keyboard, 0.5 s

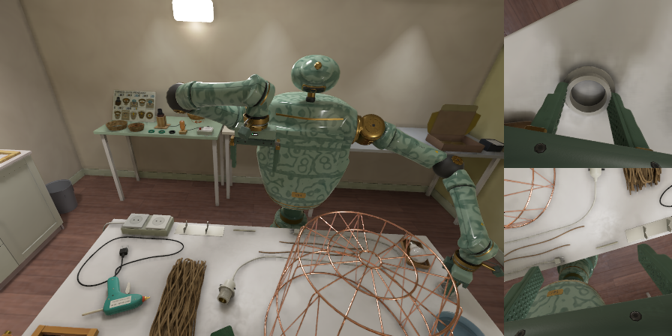R 19 350 618, 0 100 0, -99 0 13, 110. L 727 770 520, 1 100 -1, -62 0 -78, 47. Base. Camera 794, 2 51 86, 100 -3 0

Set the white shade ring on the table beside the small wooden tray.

L> a1 f8 x3
